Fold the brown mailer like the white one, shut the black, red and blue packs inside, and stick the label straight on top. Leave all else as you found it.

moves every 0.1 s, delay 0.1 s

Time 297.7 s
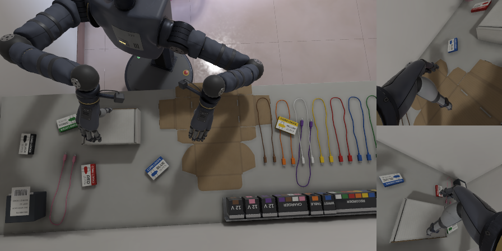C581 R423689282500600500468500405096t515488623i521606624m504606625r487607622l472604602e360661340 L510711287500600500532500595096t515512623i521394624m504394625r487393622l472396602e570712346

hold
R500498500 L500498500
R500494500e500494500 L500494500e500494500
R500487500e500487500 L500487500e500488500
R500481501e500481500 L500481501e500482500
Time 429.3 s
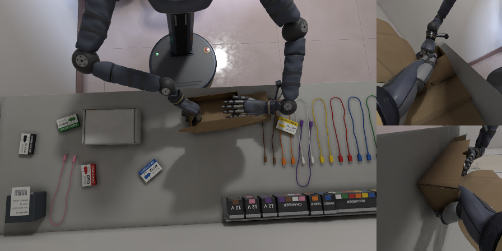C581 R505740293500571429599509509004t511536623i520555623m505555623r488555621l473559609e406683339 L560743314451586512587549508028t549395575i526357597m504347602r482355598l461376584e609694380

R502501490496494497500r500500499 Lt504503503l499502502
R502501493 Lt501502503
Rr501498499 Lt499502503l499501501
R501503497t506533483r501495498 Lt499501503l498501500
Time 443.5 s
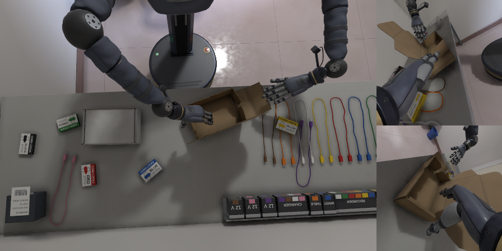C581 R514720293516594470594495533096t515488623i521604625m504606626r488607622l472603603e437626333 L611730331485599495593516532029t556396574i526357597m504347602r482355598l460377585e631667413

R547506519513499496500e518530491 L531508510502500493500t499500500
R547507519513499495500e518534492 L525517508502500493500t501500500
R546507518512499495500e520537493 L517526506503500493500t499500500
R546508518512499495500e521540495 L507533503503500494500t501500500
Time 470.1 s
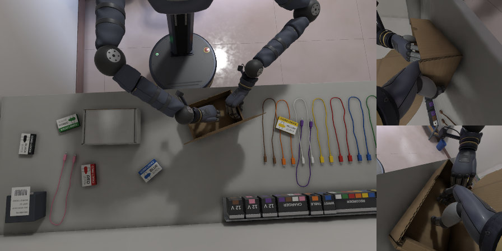C581 R523741300507599488592499540046t515516624i521576625m504578625r488578622l472581610e439656328 L558738303531568434593493537004t515465624i521446624m504446624r488447621l472446610e620690399

Ri500499500 L501513498500501500500t505463480i499516492r501505498
L501517499t505463480m500508496l500501500
L501521499i500516492r501504499
Ri500499501 L501526499
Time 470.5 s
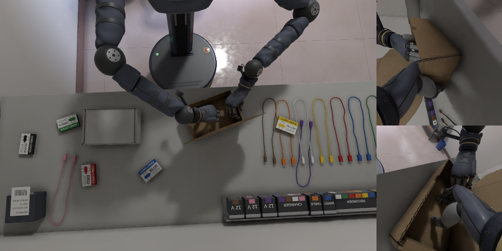C581 R523741300507599487592499540047t514515624i520577625m504578625r488578622l472581610e439657327 L558739303532568434593493537003t513465624i521447623m504447623r488448621l472446610e620691398

L501529499
Rt501497501i501499501 L502530499r500504498
Rt501501500i501500500
Rt501503500
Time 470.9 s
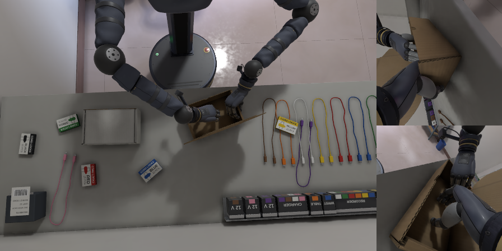C581 R523741300507599487592499540050t514513625i520578626m504578625r488578622l472581610e439657328 L558740303531569435593493537003t511466623i520447623m504447623r488448621l472447610e620691398

hold
Rt501503499
Rt501503500
Rt501504500i501498501
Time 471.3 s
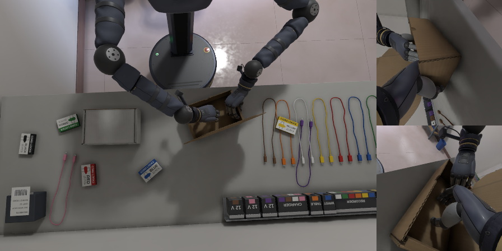C581 R523741300507599487592499540048t515515624i520578625m504578625r488578622l472581610e439657328 L558740304531570435593493537003t511466623i520447623m504447623r487448621l472447610e620691398

hold
R499506496500501502500 L502522498
R499495496500503502500i502498500 L502508498
R496482493502503502500t500492500i502506500m500507500r499507500l500507500 L499500496497500499500
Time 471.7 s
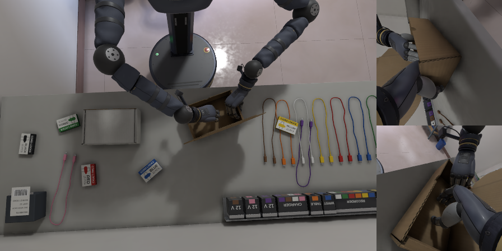C581 R522740300506599487593500538045t515517624i521577626m504578625r488578622l472581610e438655328 L558739304532570436593492537003t511465623i520447623m504447624r487448621l472447610e620690398

R491470486503500502500t500491500i501508499m500508500r499508500 L492500492496497500500e493509495
R485465482505497503500i499508499 L486501490497494500500
R483465480506495503500 L484501490498492500500
R483467479506495502500i499501500 L484501489498491500500
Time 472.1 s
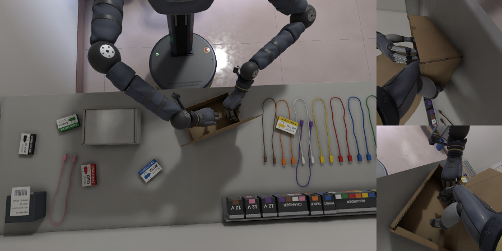C581 R517726293502600493591500540062t515509624i522585625m504585625r487586622l472588610e437649328 L554739300537569437589493544003t512464623i520446624m504446624r487446622l472446610e616695394

R484468479506495502500 L485501490499492500500
R487474483505496502500 L488501492499493500500
R494487492 L493501496
L498501499
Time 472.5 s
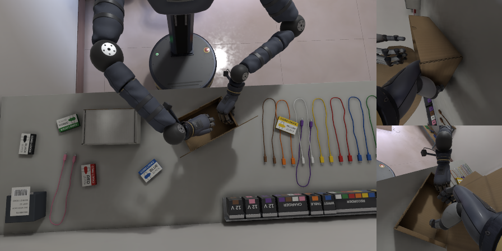C581 R511716286501600500589499545062t515508624i521586625m504586625r487586622l472588610e440648328 L549739297542569441585493552003t512464623i520446624m504446624r487446622l472446610e610701389

R500501501
hold
R495500502500504501500t500492500i500507500m500507500r500507500l500507498 L500501499498501500500t504479492i500510496m500505498r501503499
R484500509500511500500t500484500i500516500m500516500r500516500l500513495 L501499498498504502500t500498500i500501500m500501500r500501500
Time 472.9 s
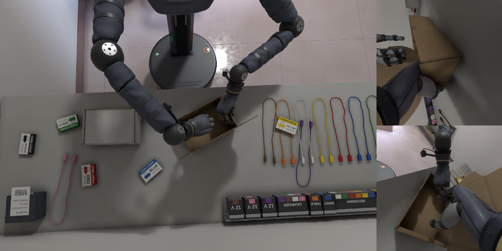C581 R511716287500600500590500543065t515507624i521587625m504587625r487588622l472589609e439647328 L549739297542569440585493552004t512465623i521446624m504446624r487446622l472446610e610701389

R474499514499516499500t500481498i500516499m500519500r500519499l500515494 L502498498497505504500t500501500i500499500m500499500r500499500l500498500
R470499517500518499500t500487498i500510499l500510495 L502496499497503506500t500502500i499497500m500497500r500497500l500497500
R471498518500519499500i500506499l500505497 L502496501498501507500t500502499i500496500m500496500r500496500l500495500
R472499518500519499500 L502496501498500507500t501505499i500492500m500491500r500492500l500491500
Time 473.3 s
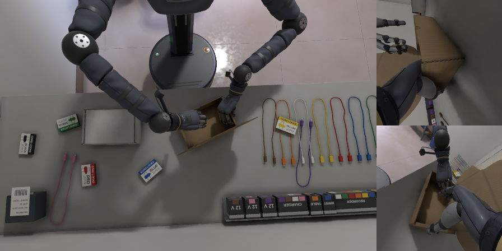C581 R499715293501600499598499519096t515488623i521604625m504605625r487606621l473603603e419638331 L550738296534570437588501548010t512468623i520443624m504443624r488443622l472443610e613699392

R472499519500518499500 L501491502501500507500t502509500i500489501m500488500r500489499l500486500
R471499518500518499500 L499482505507500508500t502507501i500490501m500490501l501490500
R476499514500515499500 L497479506510501507500t502504501i500493501m500494501r500492500l501492500
R488500508501508500500e483500508 L497488505t501501501l500496499
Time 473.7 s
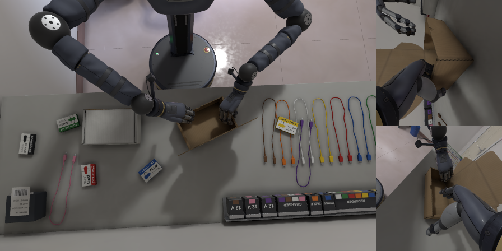C581 R488714300503600498600497493096t515488623i521606624m504606625r487606621l473602604e405629339 L549732298525578442587507548030t514476624i521432625m504431625r487432621l473431610e616694392

Re486517501
Re487524499
Re489525499 Ll500499500
Re489527500 L500501500
